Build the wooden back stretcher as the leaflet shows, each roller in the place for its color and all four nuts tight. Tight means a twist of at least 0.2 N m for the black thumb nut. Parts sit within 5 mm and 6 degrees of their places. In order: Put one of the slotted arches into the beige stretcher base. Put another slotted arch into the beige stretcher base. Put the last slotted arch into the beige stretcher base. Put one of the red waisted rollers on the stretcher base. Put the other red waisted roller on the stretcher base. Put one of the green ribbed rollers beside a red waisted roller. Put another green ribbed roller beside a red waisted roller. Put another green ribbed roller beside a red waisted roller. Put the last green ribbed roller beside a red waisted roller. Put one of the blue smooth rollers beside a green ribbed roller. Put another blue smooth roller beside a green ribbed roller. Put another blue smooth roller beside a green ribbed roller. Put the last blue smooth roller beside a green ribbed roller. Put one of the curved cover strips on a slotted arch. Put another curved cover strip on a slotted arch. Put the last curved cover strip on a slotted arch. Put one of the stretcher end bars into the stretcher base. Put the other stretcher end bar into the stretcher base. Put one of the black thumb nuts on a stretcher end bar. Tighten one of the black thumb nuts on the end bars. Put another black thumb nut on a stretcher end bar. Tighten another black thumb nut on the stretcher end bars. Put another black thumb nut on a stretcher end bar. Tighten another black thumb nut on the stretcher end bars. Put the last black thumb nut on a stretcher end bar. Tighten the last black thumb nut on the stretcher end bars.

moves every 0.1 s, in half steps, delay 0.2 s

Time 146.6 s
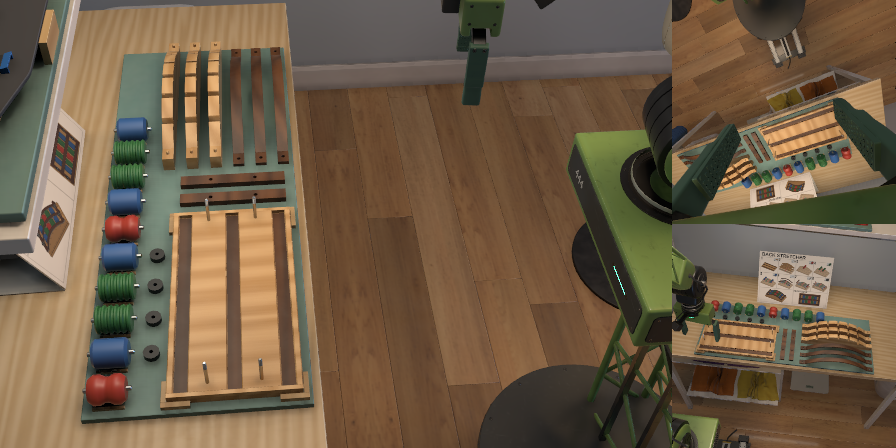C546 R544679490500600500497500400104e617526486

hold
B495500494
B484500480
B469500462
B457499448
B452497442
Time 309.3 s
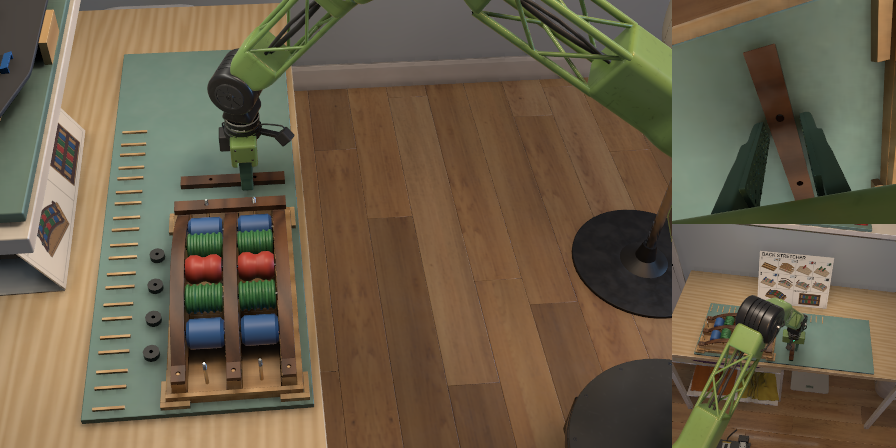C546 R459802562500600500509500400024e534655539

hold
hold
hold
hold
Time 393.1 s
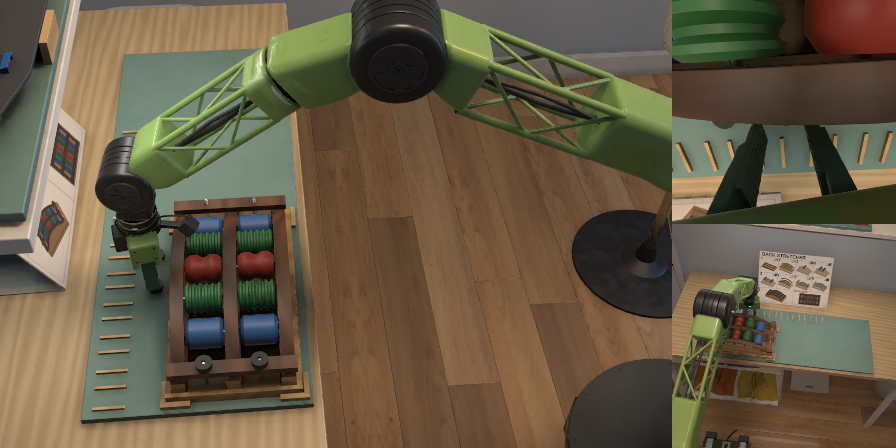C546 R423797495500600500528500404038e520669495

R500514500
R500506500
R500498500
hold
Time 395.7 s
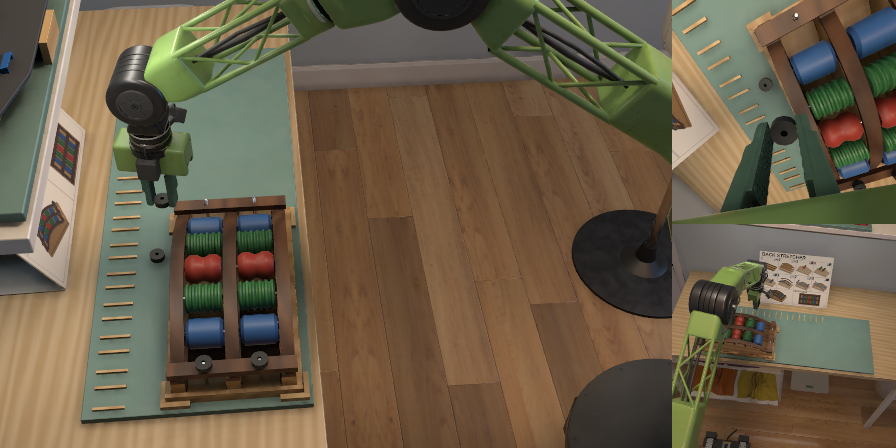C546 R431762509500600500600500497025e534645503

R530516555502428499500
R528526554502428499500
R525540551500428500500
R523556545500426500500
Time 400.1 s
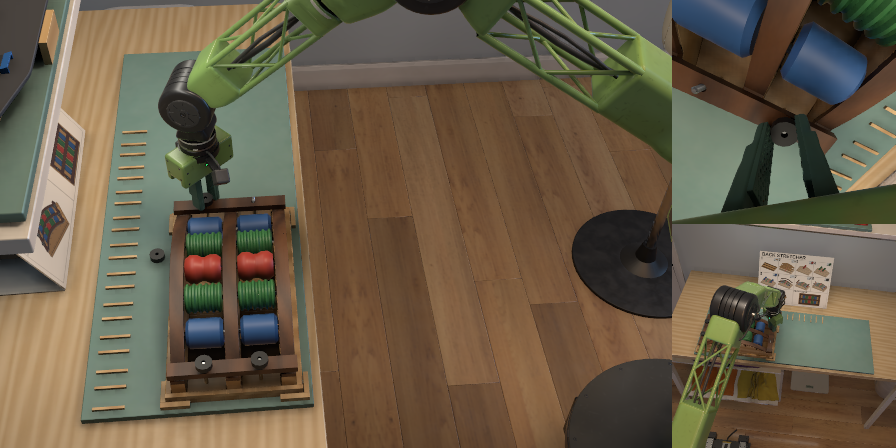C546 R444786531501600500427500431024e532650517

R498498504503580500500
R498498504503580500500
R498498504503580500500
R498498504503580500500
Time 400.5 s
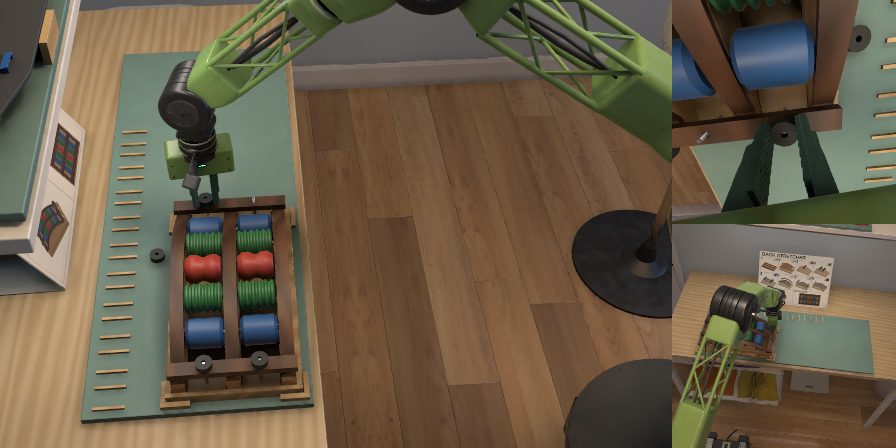C546 R443786531501600500400501494024e532650517

R499498506503580500500
R499498506503580500500
R499498506503580500500
R501498504503580500500
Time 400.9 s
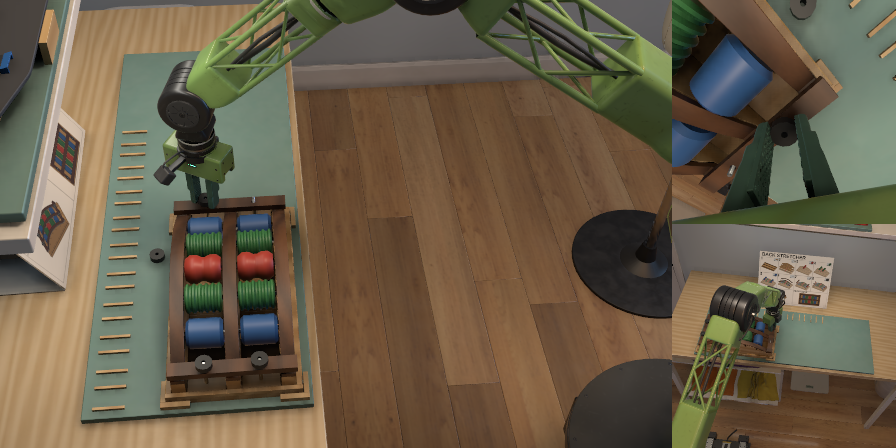C546 R443786531501600500415501553024e532650517

R501498504503580500500
R501498504503580500500
R501498504503580500500
R501498504503574500500
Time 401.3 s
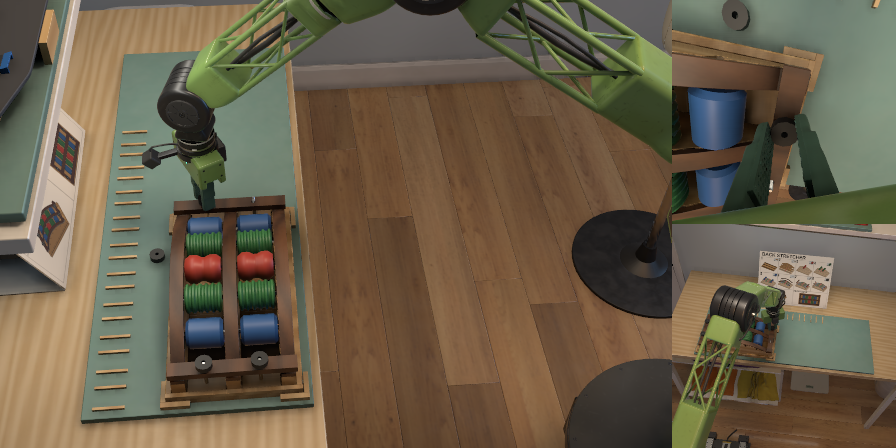C546 R443786531500600500455500589024e532650517

R501498504503546500500
hold
hold
hold
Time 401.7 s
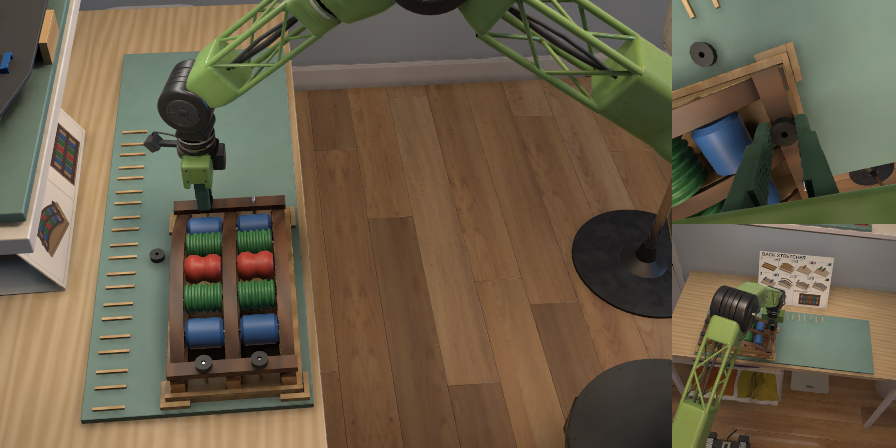C546 R443786532500600500497500600024e532650517

R502498503502496499510
R502496503502486499509
R502496503503460500500
R500500500500434500500
R499500498500422500500
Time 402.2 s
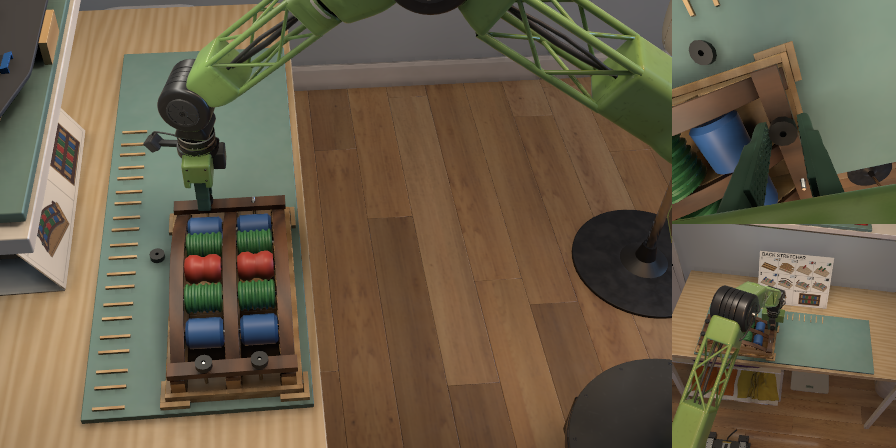C546 R443786532500600500493500600034e532650518

R500500500500420500500
R502500499502422499500
R500500500502422499500
R500500500499422498500
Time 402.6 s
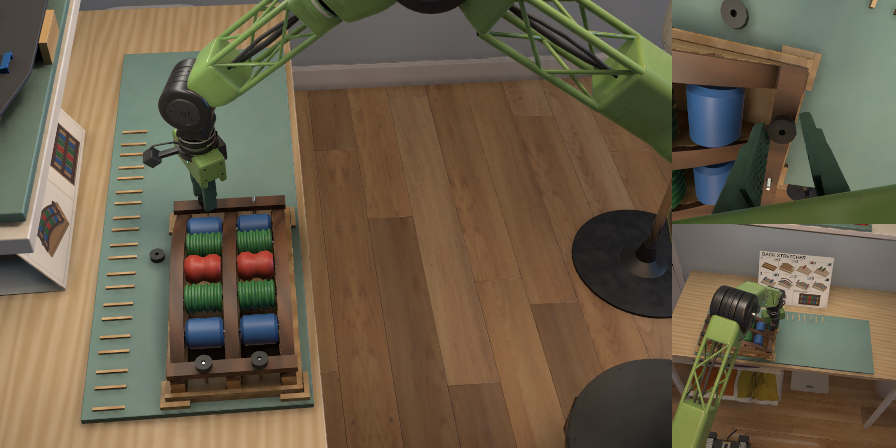C546 R443786532500600500441500581033e532650517

R500500503499422498500
R498500501500422500500
R502500499500422500500
R502500499500422500500
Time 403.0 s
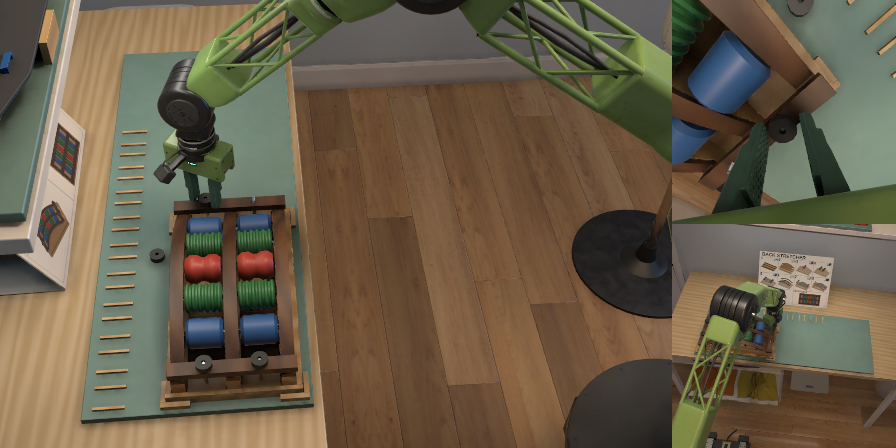C546 R443786532501600501403500526033e532650517

R498500501499422498500
R500500500499422498500
R500500500500422500500
R500500500500422500500
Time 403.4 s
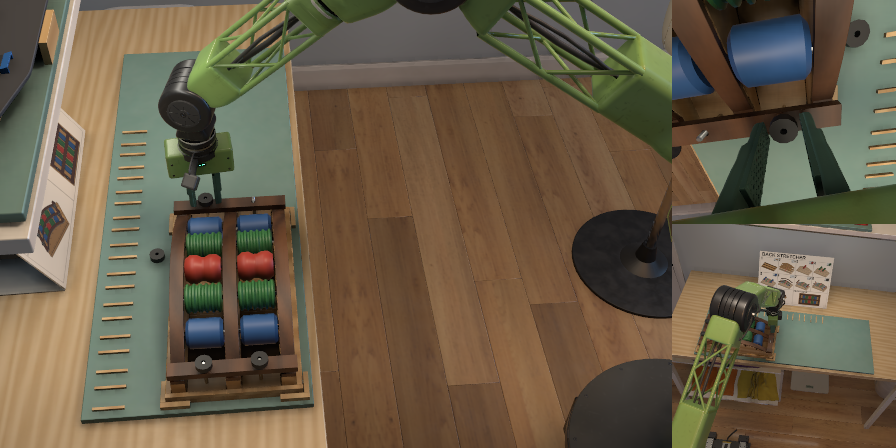C546 R443786532501600501406501466033e532650517

R500500500500422500500
R500500500500422500500
R500498500499422498500
R500500500499422498500
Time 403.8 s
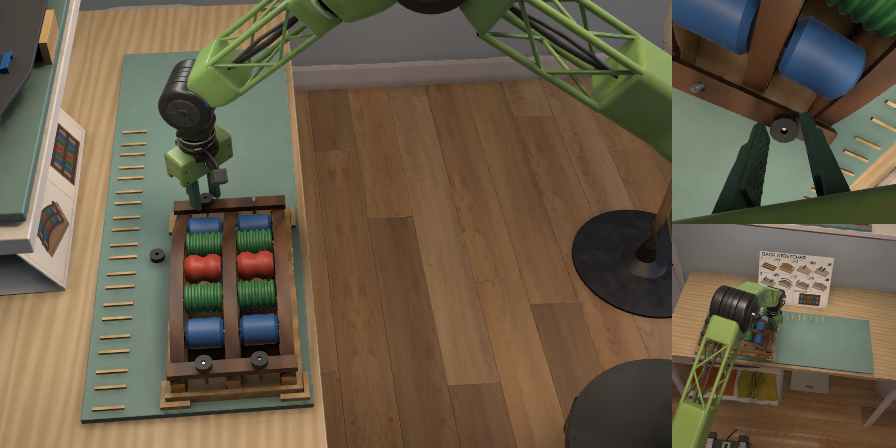C546 R443786532500600501442501418033e532650517

R500502500500422500500
R500500500500422500500
R500500500500422500500
R500500500500422500500
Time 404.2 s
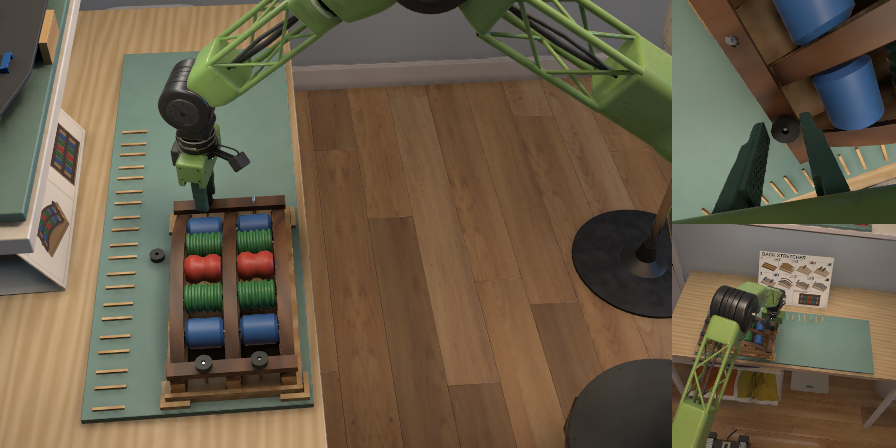C546 R443786532500600501499501400033e532650517

R500498500500422500500
R500500500500422500500
R500500500502422499500
R500500500500422497500
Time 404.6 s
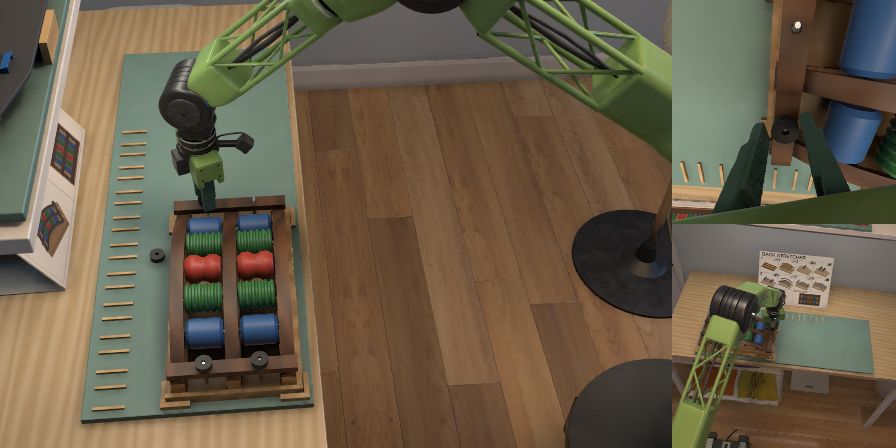C546 R443786532500600500550500413033e532650517

R500500500499422498500
R500502500500422500500
R500500500500422500500
R500500500500422500500
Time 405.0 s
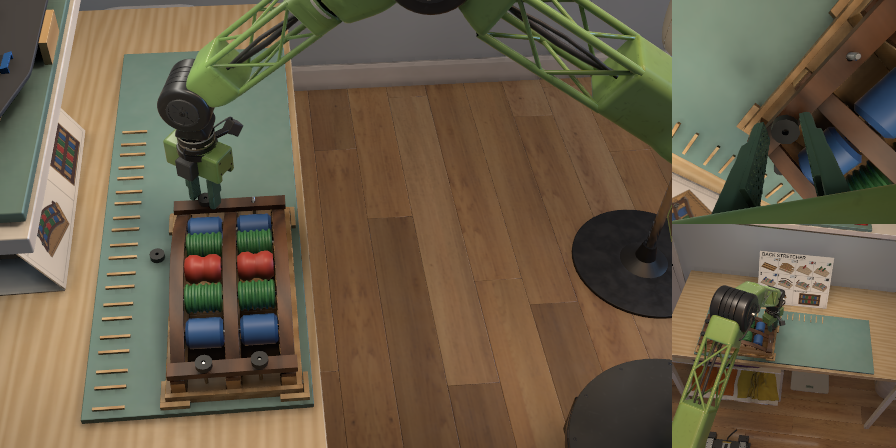C546 R443786532501600501593500464033e532650517

R500500500500422500500
R499498498500422500500
R500500500499422498500
R501500502499422498500
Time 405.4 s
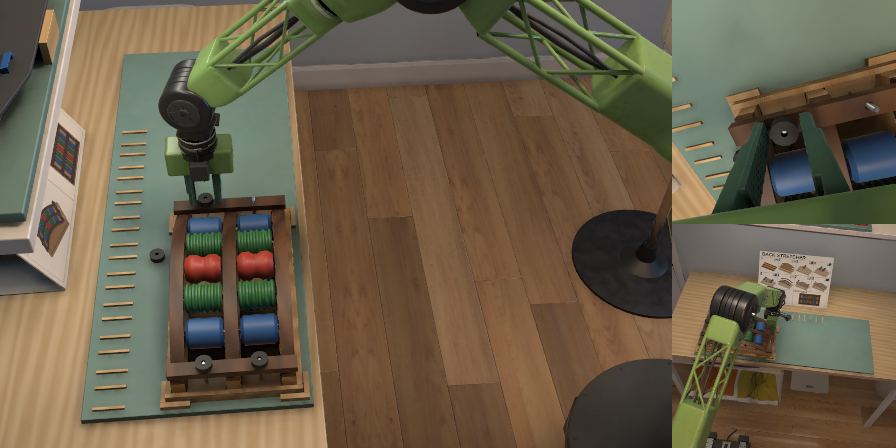C546 R443786532500600501599500516033e532650517

R500500500500428500500
R500500500500456500500
R500500500500486500500
hold
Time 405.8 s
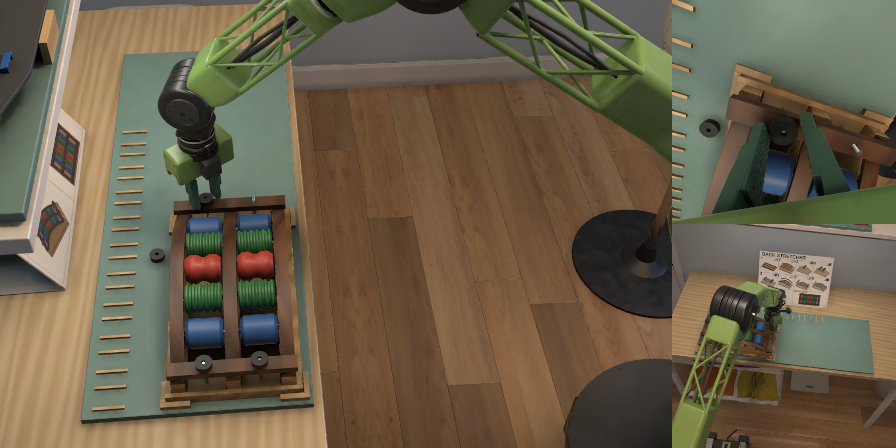C546 R443786532500600501573499568033e532650517

hold
R500500500500504500483
R500500500500512500500
R500500500500538500500
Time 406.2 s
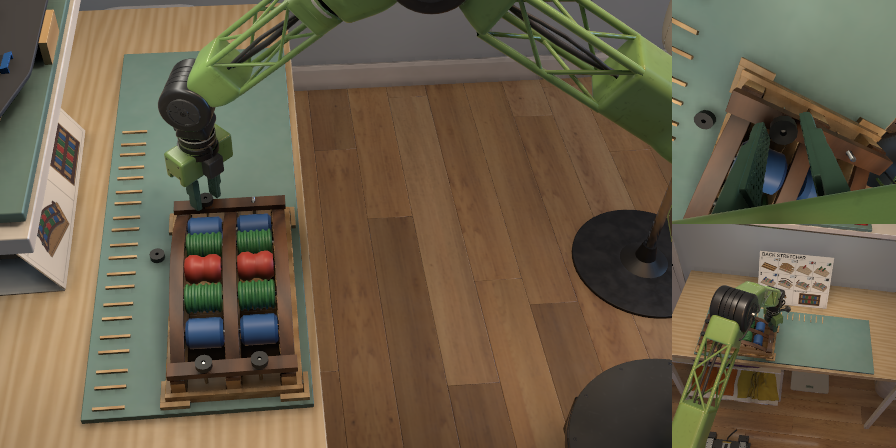C546 R443786532500600501569499572033e532650517

R500500500500564500500
R500500500500576500500
R500500500501578502500
R500500500501578502500
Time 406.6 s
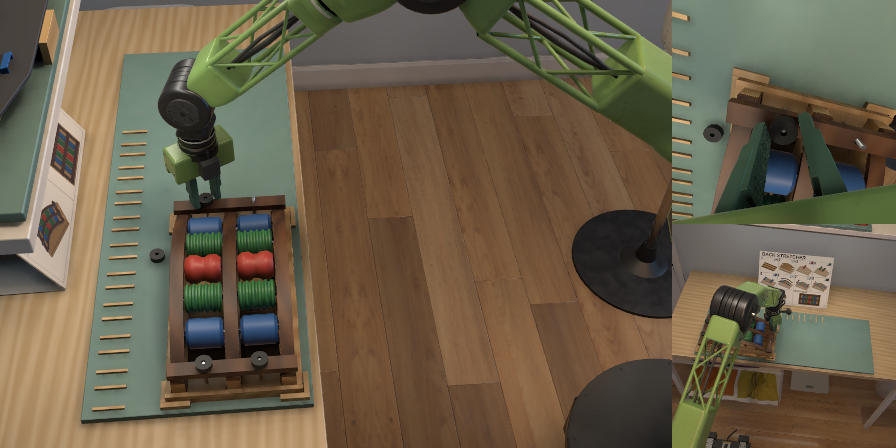C546 R443786532501600500590499544026e532650517

R500500500500578500500
R500500500500580500500
R497500500500580500500
R497500500501578502500
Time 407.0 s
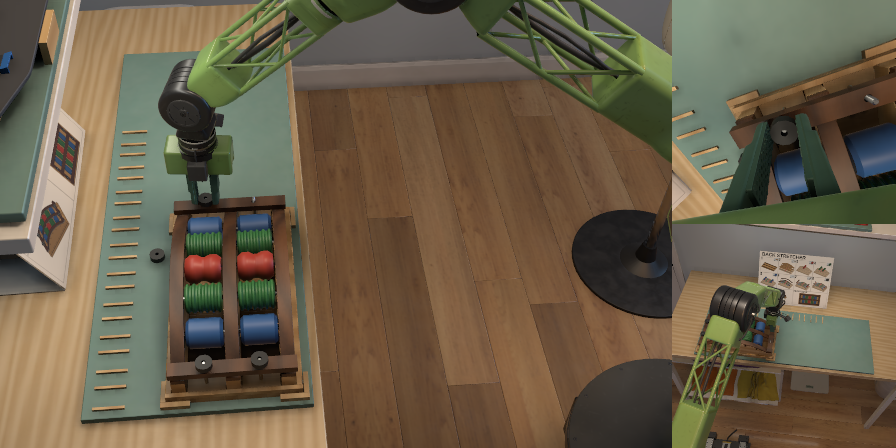C546 R444786532500600501600500492025e532650517

R497500500501578502500
R497500500501578502500
R497500500501578502500
R496500501501578502500
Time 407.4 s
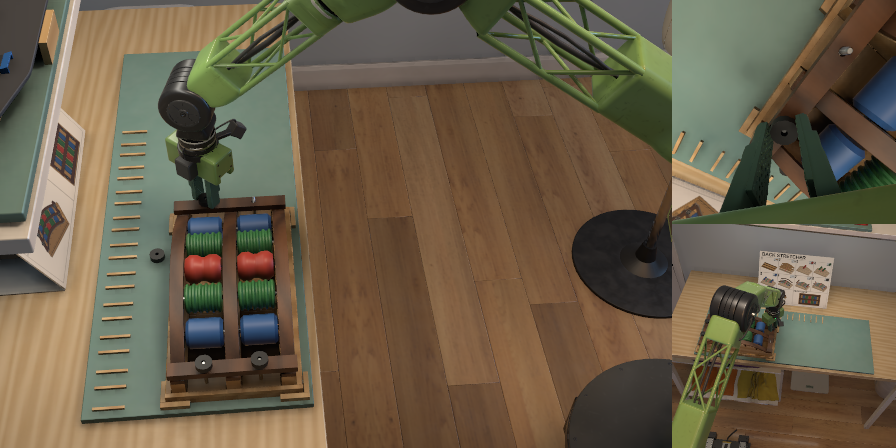C546 R444786532501600501577500436025e532650517

R496500501501578502500
R496500501501578502500
R497500502501578502500
R497500502502580503500
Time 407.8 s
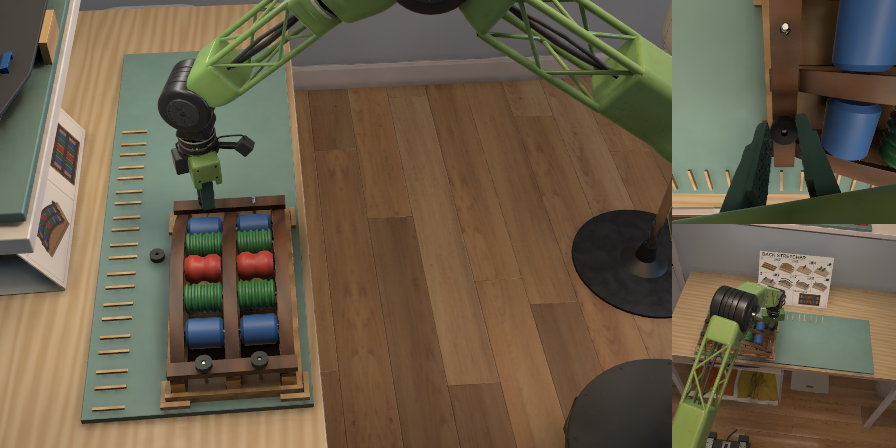C546 R444786532501600500520500402025e532650517

R497500502504580502500
R497500502503578500500
R497500502501578502500
R497500502501578502500
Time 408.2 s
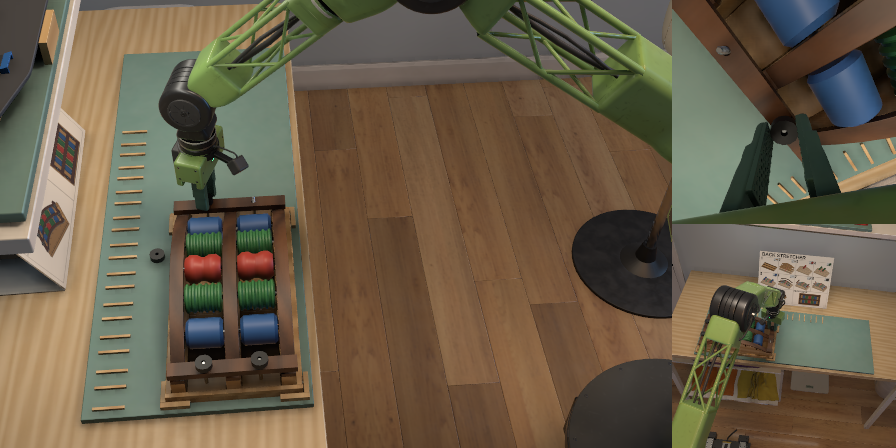C546 R444786532501600500460500408025e532650517

R497500502501578502500
R498500504503578500500
R498500504503578500500
R498500504501580502500
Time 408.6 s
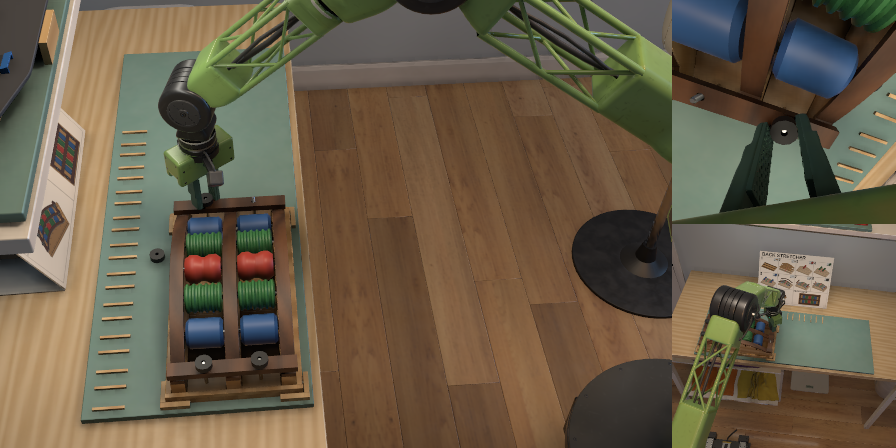C546 R444786531501600500415500447025e532650517

R498500504501580502500
R498500504501578502500
R498500504501578502500
R499500506501578502500
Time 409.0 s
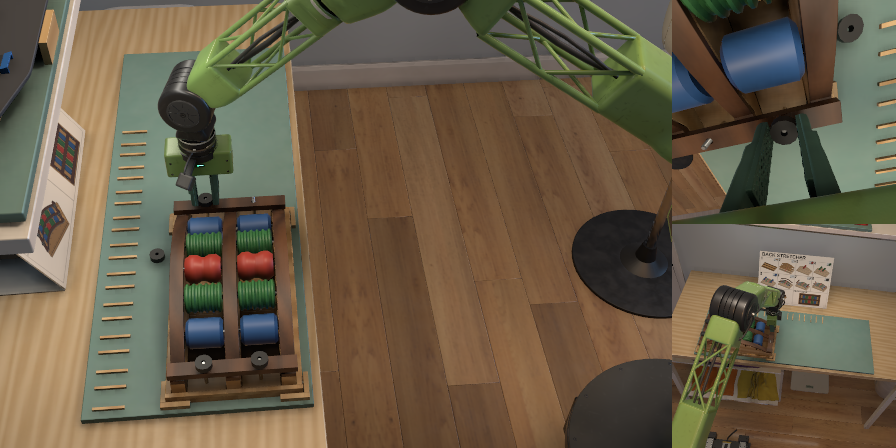C546 R443786531501600500400501498025e532650517

R499500506501578502500
R501500504503578500500
R501500504503578500500
R501500504503580500500
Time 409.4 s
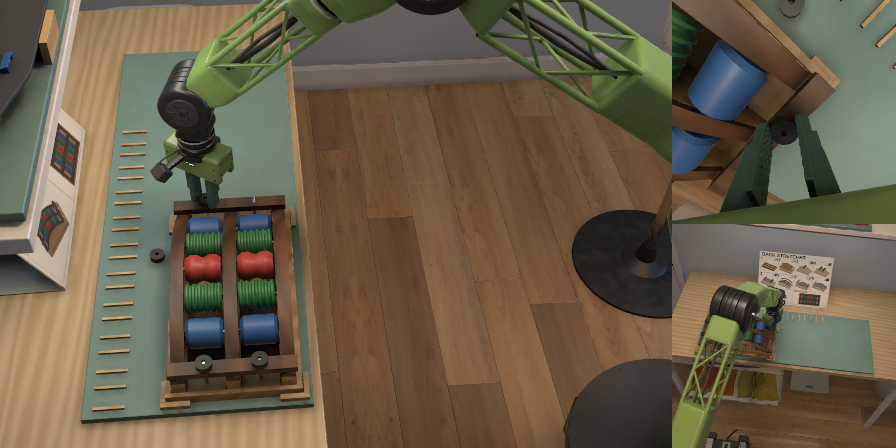C546 R443786531501600500421501561025e532650517

R501500504503580500500
R501500504503578500500
R501500504503572500500
R502500503503544500500
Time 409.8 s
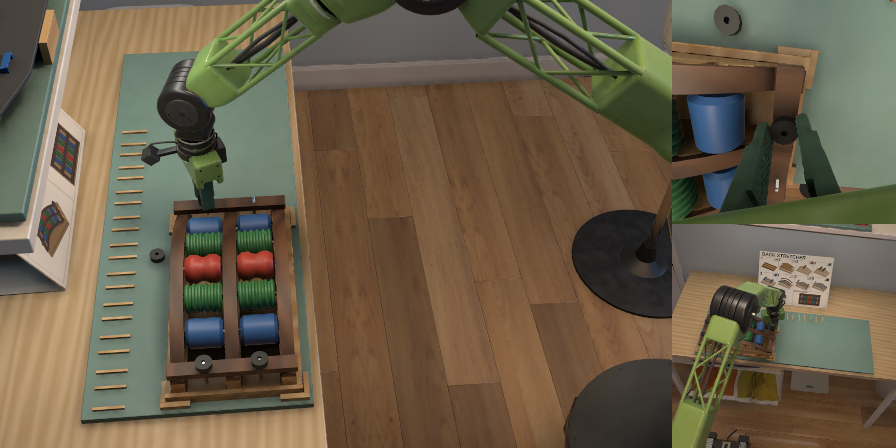C546 R443786532501600500470500595025e532650517

R502500503503516500500
hold
hold
R500500500500500500500
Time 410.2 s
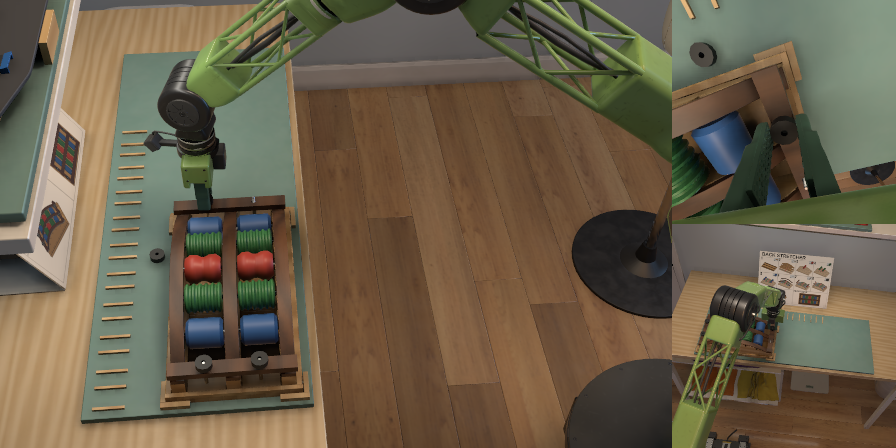C546 R443786532500600500498500600025e532650517

hold
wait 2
R501500502500494500510
R502500503502484499507
R501500502502460499500
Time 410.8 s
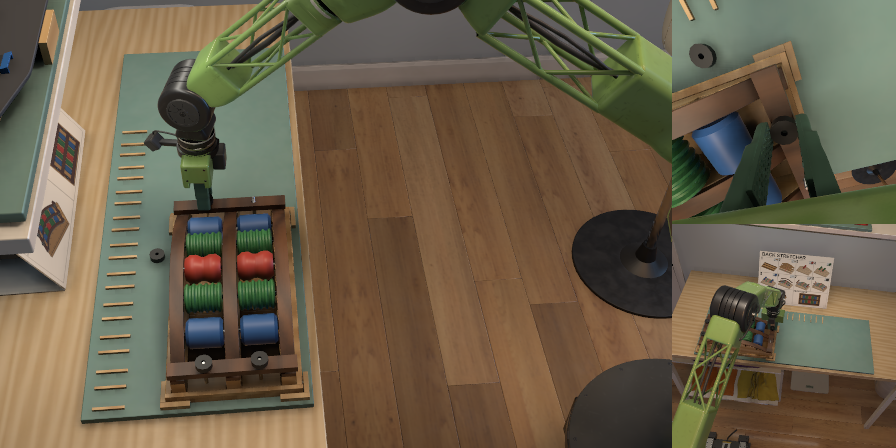C546 R443786532500600500497500600029e532650518

R500500500500434500500
R500500500500422500500
R500500500500422500500
R500500500500422500500
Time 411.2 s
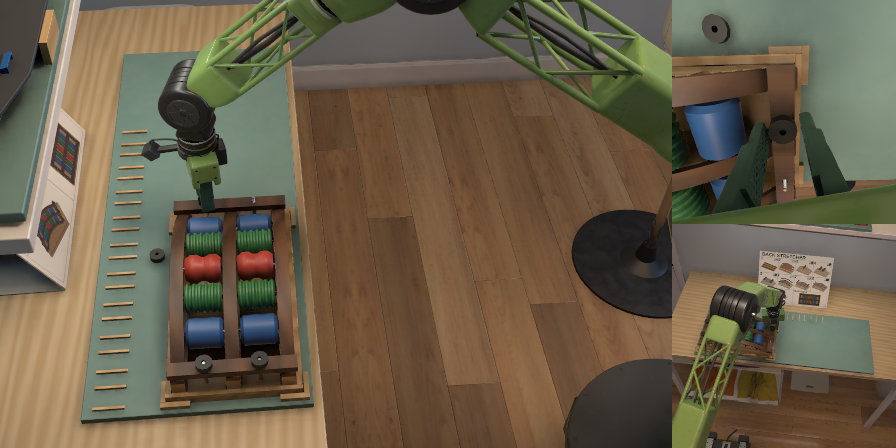C546 R443786532500600501454500589033e532650517

R500500500500422500500
R500500500500422500500
R500500500499422498500
R500500500499422498500
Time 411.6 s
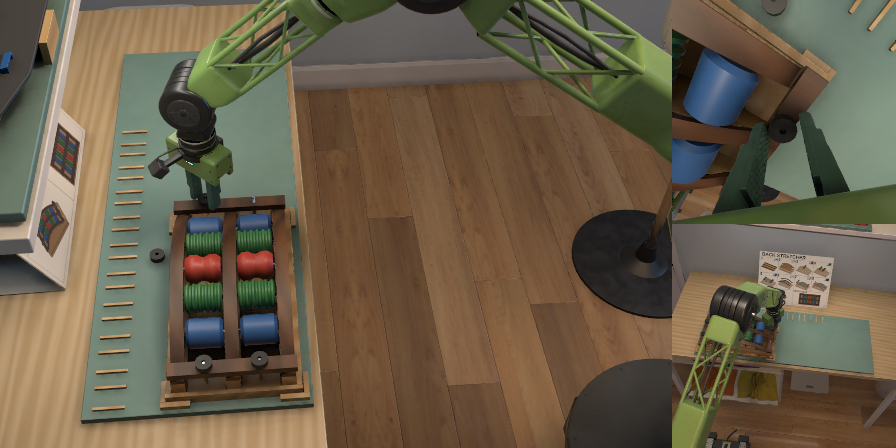C546 R443786532500600501416500554033e532650517

R500500500500422500500
R500500500500422500500
R500500500500422500500
R500500500500422500500
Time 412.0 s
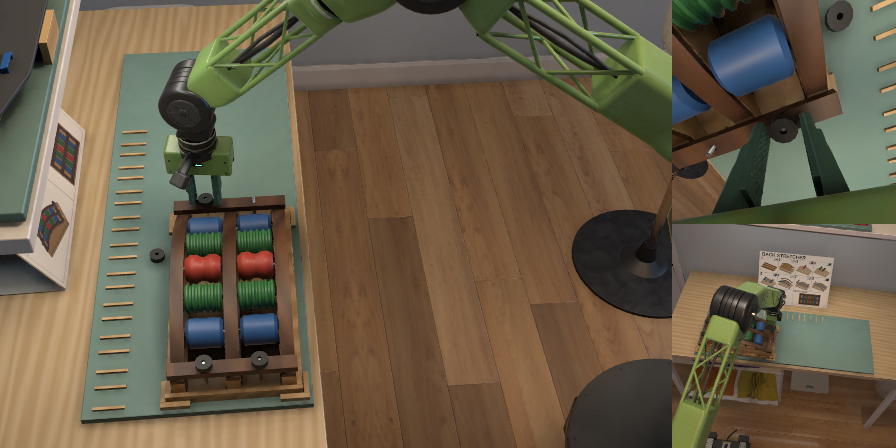C546 R443786532500600501400500496033e532650517

R500500500500422500500
R500500500500422500500
R500500500500422497500
R500500500500422497500
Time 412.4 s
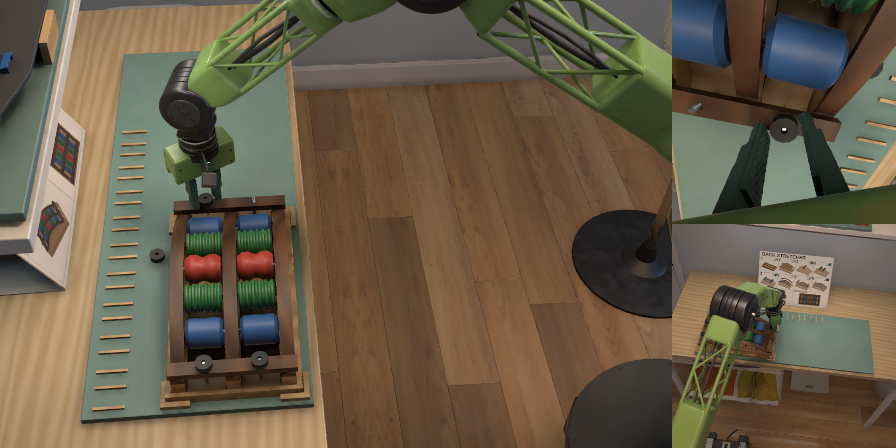C546 R443786532500600501425500434033e532650517

R500500500500422500500
R500500500500422500500
R500500500500422500500
R500502500499422498500
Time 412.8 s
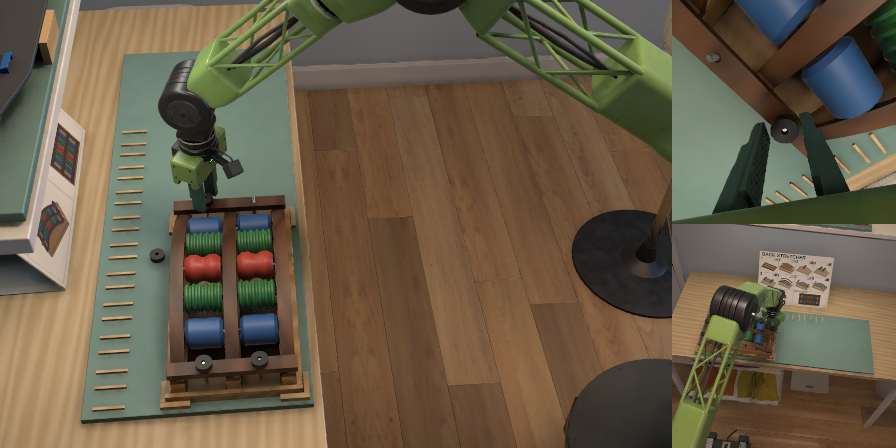C546 R443786532500600501469501405033e532650517

R500500500499422498500
R500500500500422500500
R500500500500422500500
R500498500500422500500
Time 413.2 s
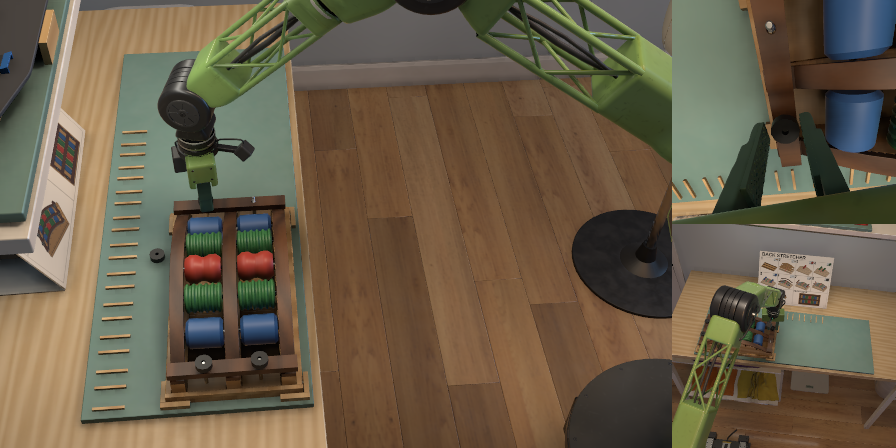C546 R443786532501600501529500404033e532650517

R500500500500422500500
R500500500500422500500
R500500500500422500500
R500500500499422498500
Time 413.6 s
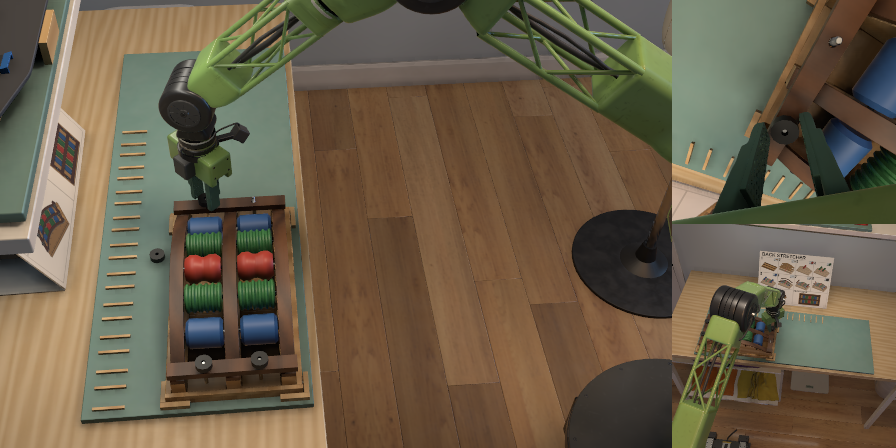C546 R443786532500600501578500438033e532650517

R500500500499422498500
R498500501500422500500
R500500500500422500500
R500500500500422500500
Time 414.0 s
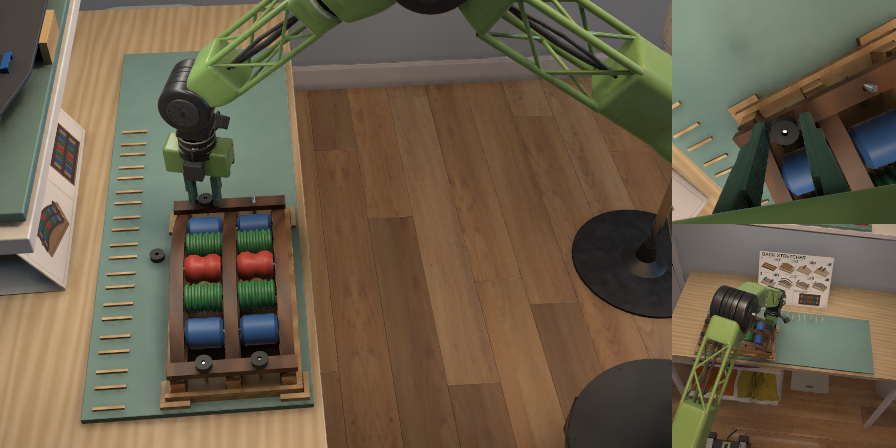C546 R443786532501600500600500493033e532650517

R500500500500422500500
R500500500500422500500
R500500500500428500500
R500500500500456500500
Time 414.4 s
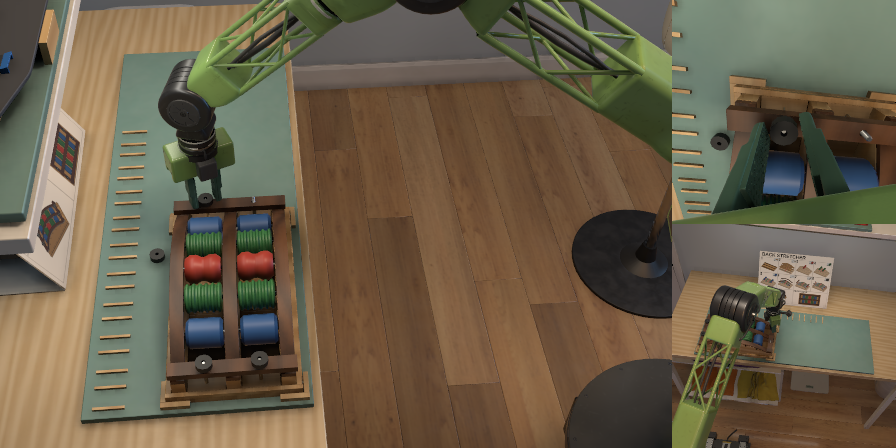C546 R443786532500600501582500558033e532650517

R500500500500486500500
R500500500500498500500
hold
R500500500500500500484
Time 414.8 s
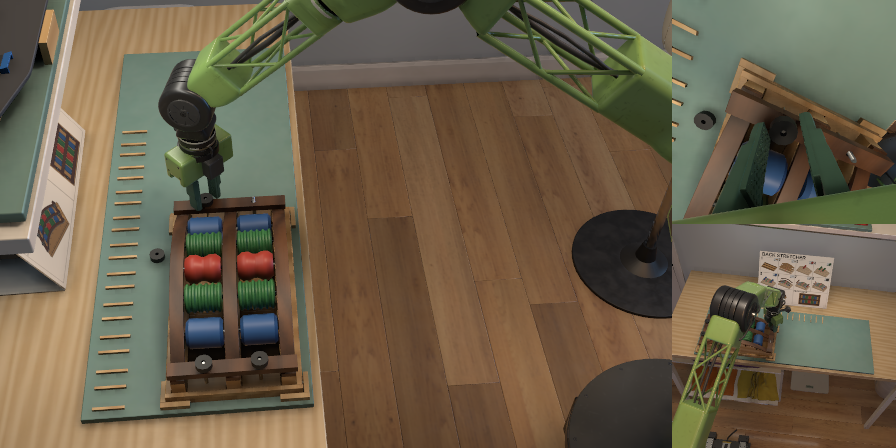C546 R443786532500600501569499573033e532650517

R500500500500504500500
R500500500500512500500
R500500500500538500500
R500500500500566500500
R500500500500578500500
